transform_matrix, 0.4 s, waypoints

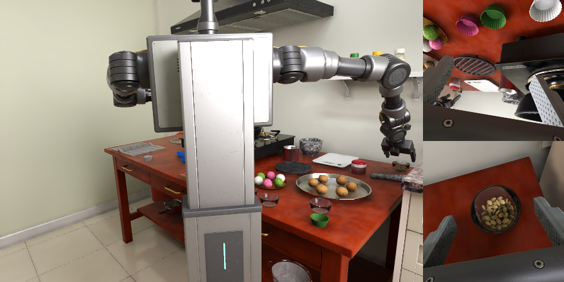R 306 -904 72, 41 -58 -71, -82 -57 0, 92. L 477 -54 179, -1 -64 -77, 100 -2 1, 92. Base. Camera -813 74 451, 97 -8 -21, -9 -100 -4
right matrix: 0.399 -0.822 0.406 0.306 -0.581 -0.569 -0.581 -0.904 0.709 -0.004 -0.705 0.072; gripper: 0.092
left matrix: 0.016 1.000 -0.007 0.477 0.766 -0.017 -0.643 -0.054 -0.643 0.005 -0.766 0.179; gripper: 0.092
base: 0.000 0.000 0.000

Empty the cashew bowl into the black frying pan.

right matrix: 0.400 -0.827 0.395 0.321 -0.585 -0.562 -0.585 -0.926 0.706 0.003 -0.708 0.028
